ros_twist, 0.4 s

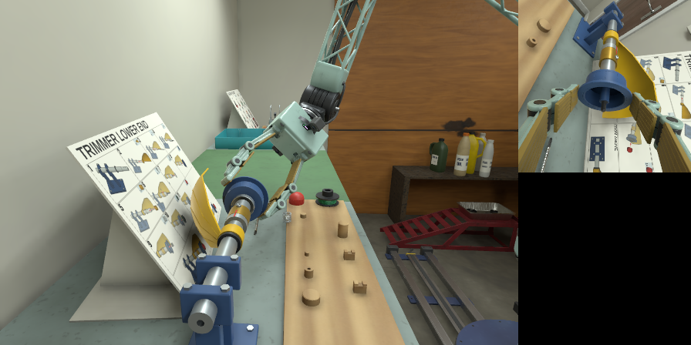R 908 286 122, 46 76 -46, 71 0 71, 90. Base. Camera 833 904 347, 9 -96 -28, -100 -9 -1

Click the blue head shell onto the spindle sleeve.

twist: {linear: {x: 0.000, y: 0.033, z: -0.001}, angular: {x: 0.00, y: 0.00, z: 0.00}}
gripper: {position: 0.080}
cmd_vel: {linear: {x: 0.000, y: -0.001}, angular: {z: -0.006}}
